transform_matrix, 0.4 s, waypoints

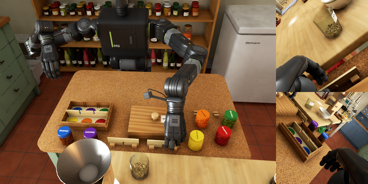R 420 -271 997, 13 5 -99, 92 38 14, 60, tips 14 9 124, 21 84 125, 4 84 125, -13 85 122, -28 87 109. L 714 270 904, -7 0 -100, -100 -1 7, 14, tips 15 -32 124, 23 -61 126, 6 -61 125, -10 -40 66, -21 -40 59. Base. Camera 1209 225 1590, -75 -10 -66, -11 99 -3
right matrix: -0.380 0.916 0.128 0.420 0.925 0.376 0.055 -0.271 0.002 0.139 -0.990 0.997; gripper: 0.060; thumb: 0.014 0.009 0.124; index: 0.021 0.084 0.125; middle: 0.004 0.084 0.125; ring: -0.013 0.085 0.122; little: -0.028 0.087 0.109
left matrix: 0.010 -0.998 -0.068 0.714 -1.000 -0.010 0.001 0.270 -0.002 0.068 -0.998 0.904; gripper: 0.014; thumb: 0.015 -0.032 0.124; index: 0.023 -0.061 0.126; middle: 0.006 -0.061 0.125; ring: -0.010 -0.040 0.066; little: -0.021 -0.040 0.059
base: 0.000 0.000 0.000

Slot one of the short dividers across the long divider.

right thumb: 0.015 0.009 0.124; index: 0.021 0.085 0.125; ring: -0.013 0.084 0.122
left matrix: 0.011 -0.998 -0.068 0.715 -1.000 -0.011 0.002 0.270 -0.002 0.068 -0.998 0.898; index: 0.023 -0.062 0.125; ring: -0.010 -0.040 0.065
